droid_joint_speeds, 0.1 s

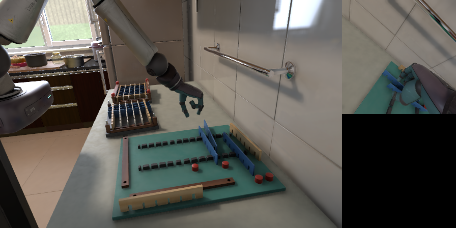R joints 1 51 11 94 51 -10 -54, 653 88 109, 6 1 -100, 100 7 6, 16, tips 15 25 125, 16 69 125, 6 43 74, -10 40 66, -21 39 59. Torso joints 740. Base. Camera 490 -651 437, 10 91 -40, 99 -13 -6

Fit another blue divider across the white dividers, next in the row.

[-0.49, 0.23, -0.80, -0.37, 1.10, 0.21, -0.29, 0.83, 0.000, 0.000, 0.000, 0.000, 0.000, 0.000, 0.000, 0.000, 0.000, 0.000, 0.000, 0.000, 0.000, 0.000, 0.000, -0.008, 0.000, 0.000, 0.00]
